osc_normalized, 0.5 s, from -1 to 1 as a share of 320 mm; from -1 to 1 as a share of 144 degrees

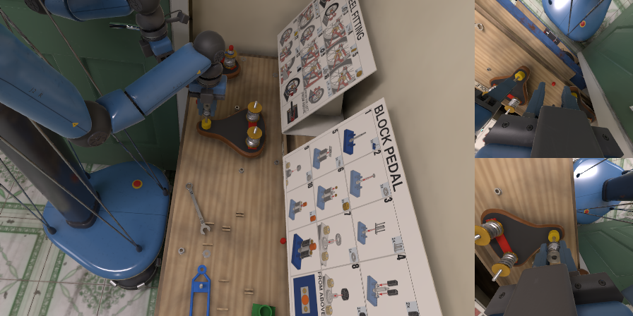R 402 67 125, 0 -1 -100, -100 0 0, 24. L 280 151 175, 18 -6 -98, -49 86 -14, 35. Base. Camera 432 -544 865, 7 52 -85, 99 3 11

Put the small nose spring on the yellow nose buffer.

[-0.001, 0.001, -0.109, 0.000, 0.000, 0.000, 0.69, 0.000, 0.000, 0.000, 0.000, 0.000, 0.000, 0.26, 0.000, 0.000, 0.000]
